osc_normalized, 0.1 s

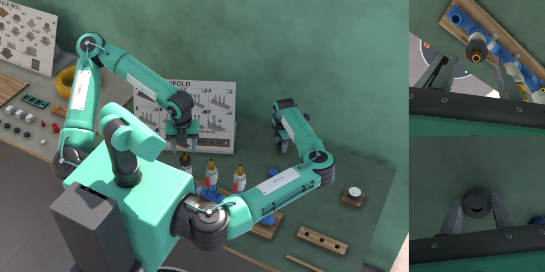R 717 -217 37, 1 0 -100, -66 -75 -1, 41. L 361 15 246, 0 1 -100, 49 -87 -1, 57. Base. Camera -547 -646 1443, 59 37 -71, 49 -87 -5

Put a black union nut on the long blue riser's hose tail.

[-0.105, 0.001, 0.097, 0.000, 0.000, 0.000, 0.44, 0.000, 0.000, 0.000, 0.000, 0.000, 0.000, -0.04, 0.000, 0.000, 0.000]
